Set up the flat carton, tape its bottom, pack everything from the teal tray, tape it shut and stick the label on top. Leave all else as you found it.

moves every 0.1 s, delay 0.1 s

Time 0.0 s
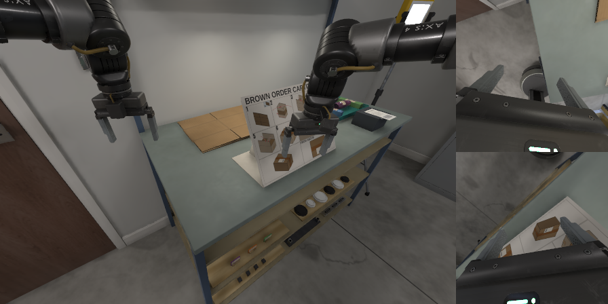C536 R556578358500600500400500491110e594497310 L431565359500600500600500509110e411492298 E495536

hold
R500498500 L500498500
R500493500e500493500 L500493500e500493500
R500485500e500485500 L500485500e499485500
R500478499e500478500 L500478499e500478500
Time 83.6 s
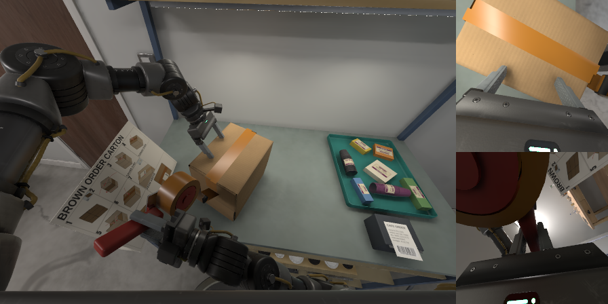C548 R446589285406485532472587460022e561643250 L488621364545588484467500406099e416537330 E500549

R499474500e483497511
Re494499506
R500498501
hold
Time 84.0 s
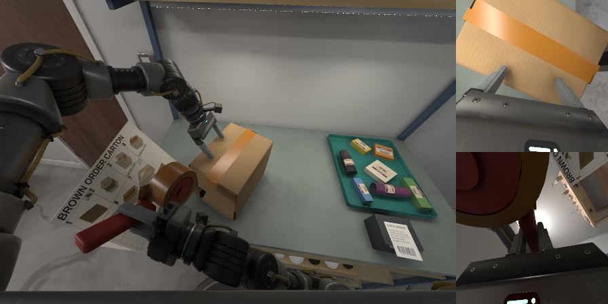C549 R446580285406485532472587460022e553642254 L488621364545588484467500406099e416537330 E500549

hold
R500500500
R503499503 L500503499
R519495516 L500494500500499501500
R537491531 L499482503500498501507
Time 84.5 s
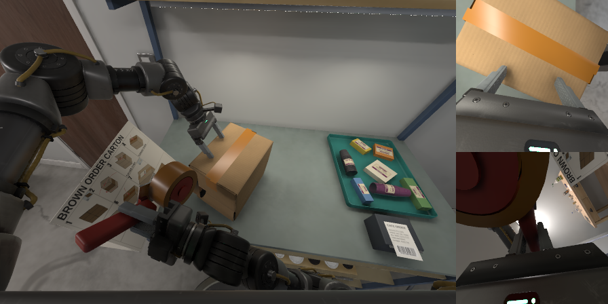C549 R447580286406485532472587460022e554642254 L488621364545588484467500406099e416537330 E500549

R548492540 L496469509
R551496541e572470559 L493464513500499500504e499474495
R552498541e577465546 L490467513
R550499539e574462532 L490476509
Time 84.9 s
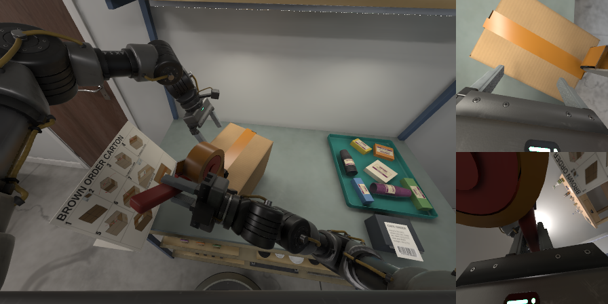C549 R466578301406485531472587459022e576634276 L486608368545588485469500405109e415530328 E500549

R549499541e571461521 L490481508
R549499541e565461511 L491483508
R549499541e558462503 L495489506
R550500540e553462498 L498496502
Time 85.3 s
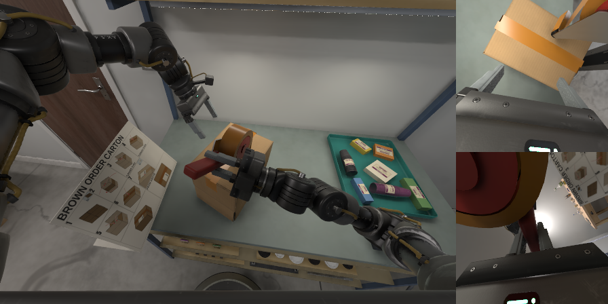C549 R487578318406485531473587460022e605618286 L482601372545588485469500405109e416524327 E500549

R549500540501500494500
R549501539501498489500
R549502539501496485500
R550504538500495482500
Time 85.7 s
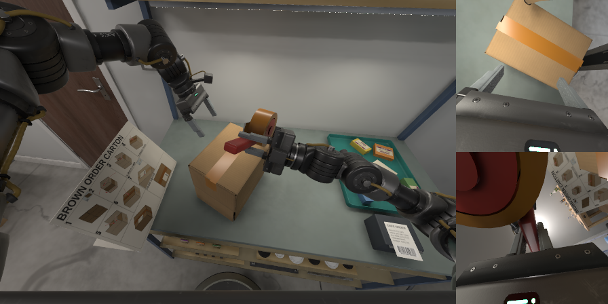C549 R509579336404496528485590458022e630595287 L482600372545588485469500405109e416524327 E500549

R553504534500495480500
R557504529500494479500
R559504522500494480500
R562503517500493480500
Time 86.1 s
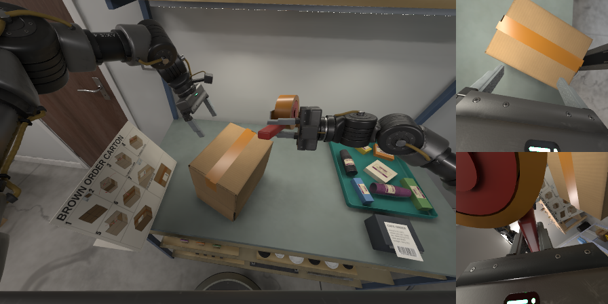C549 R529581348404520520509589456022e638580287 L482600372545588485469500405109e416524327 E500549

R562504511500493480500
R564504508500493480500
R565504507500492480500
R564504506500491480500e498458512
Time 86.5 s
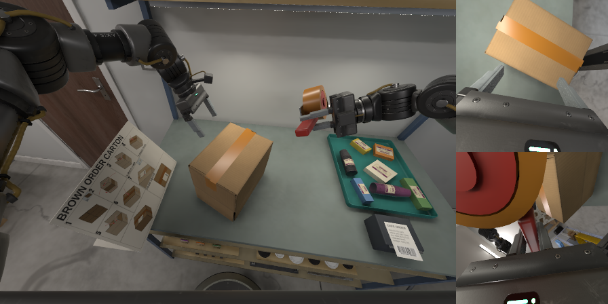C549 R559583353413548509540581457022e643560287 L482600372545588485469500405109e416524327 E500549

R563507505500491480500e495451513
R560511505500491481500e490448515
R555525504499491481500e484453518
R547541503499491480500e480462520
